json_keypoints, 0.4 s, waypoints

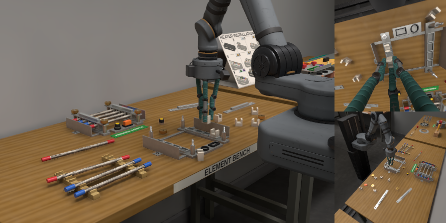R 504 -93 75, 1 1 -100, -50 87 1, 22. Base. Camera -299 936 487, 66 -69 -29, -72 -69 -1
{"arm": {"points": [503.0, -94.5, 195.0, 514.1, -110.9, 74.8, 493.1, -74.5, 75.2]}, "base": [0.0, 0.0, 0.000]}

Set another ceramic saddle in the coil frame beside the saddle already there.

{"arm": {"points": [503.0, -94.7, 165.6, 511.5, -107.8, 45.4, 494.9, -79.0, 45.7]}, "base": [-0.1, 0.2, 0.000]}
